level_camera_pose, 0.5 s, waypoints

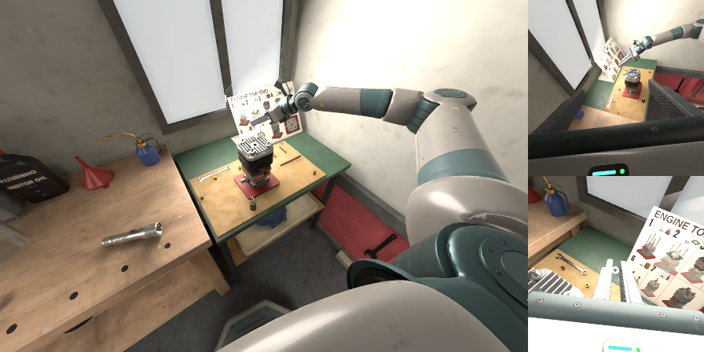R -39 396 691, -70 58 41, 50 0 86, 14. L -363 -9 230, 45 52 72, 85 1 -53, 128. Base. Head -24 47. Camera 641, 0 73 68, 100 0 0
R490599423430558541550500586014 L409498307545552572585501447128 B500500500 E500500

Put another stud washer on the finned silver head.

R494589400443558558571500570012
